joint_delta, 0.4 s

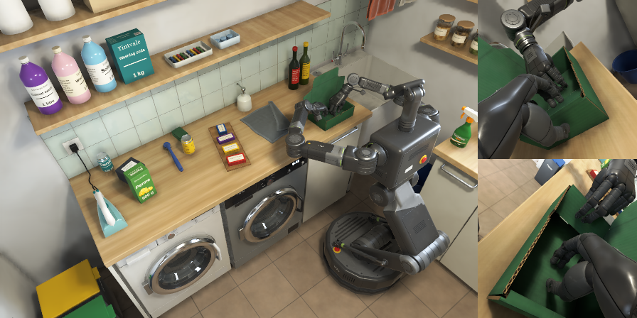R joints 72 38 -60 80 98 -78 -56, 536 -151 18, 7 0 -100, 0 100 0, 25, tips 15 27 124, 24 67 125, 6 67 125, -10 40 66, -22 39 60. L joints 88 31 -86 84 120 -47 -51, 525 -7 61, 10 -29 -95, -3 96 -29, 36, tips 15 -21 124, 24 -72 125, 6 -72 125, -10 -41 62, -22 -40 56. Torso joints 264. Base. Camera -590 1220 1401, 61 -35 -72, -56 -82 -8

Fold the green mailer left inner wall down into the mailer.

R495499494501492503500507t500500500i501512503m500500500r500500500l500500500 L495504503499502498493481t501494499i500506499m500504499l500500500
